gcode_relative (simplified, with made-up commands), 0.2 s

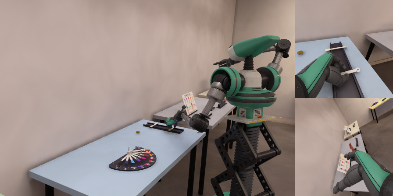R 478 -175 544, 85 40 -34, 38 -92 -12, 96, tips 15 -12 123, 21 106 124, 4 106 125, -13 107 122, -28 104 102. L 529 214 35, 35 -46 -82, -84 -55 -4, 6, tips 15 -31 124, 16 -62 125, 6 -44 75, -10 -40 66, -22 -39 59. Base. Camera -1081 1423 677, 84 -50 -20, -50 -86 4

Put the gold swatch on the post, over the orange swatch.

T2 G91 G1 X0.1 Y0.0 Z-7.2 A0.4 B0.3 C0.0 S6.3
